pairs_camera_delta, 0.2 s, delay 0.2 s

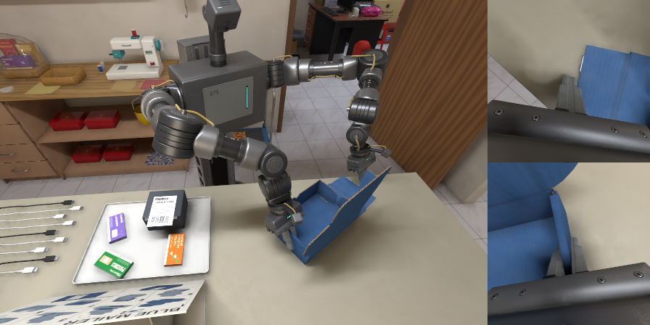R 146 245 720, 30 90 31, -79 42 -45, 9. L 464 78 922, 27 89 37, -79 42 -45, 0. Base. Camera 1544, -1 -73 -68

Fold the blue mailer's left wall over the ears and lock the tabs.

R: position x=+1 y=+5 z=+5 rotation rx=-0.1 ry=-0.1 rz=-0.4 grip=-3 | L: position x=-8 y=+8 z=-3 rotation rx=-0.1 ry=+0.0 rz=+0.1 grip=+1 | base forward=+0 left=+0 turn_left=+0.1
